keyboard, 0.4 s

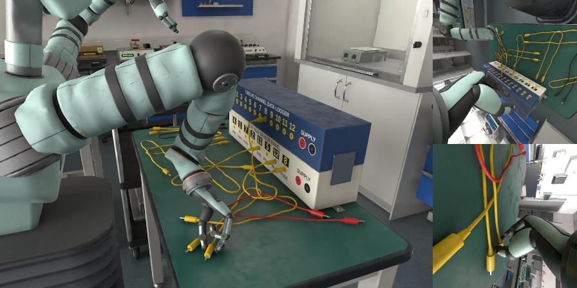R -14 447 515, -21 76 -61, 95 2 -31, 5, tips 13 27 104, 13 53 106, 6 37 62. L -137 56 1101, 51 71 48, -31 -37 87, 8, tips 12 -25 104, 13 -54 105, 6 -37 63. Base. Camera 458, 0 39 92, 100 1 0

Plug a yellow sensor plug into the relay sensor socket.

R> x5 thumb 0 3 0 index 0 -3 -1
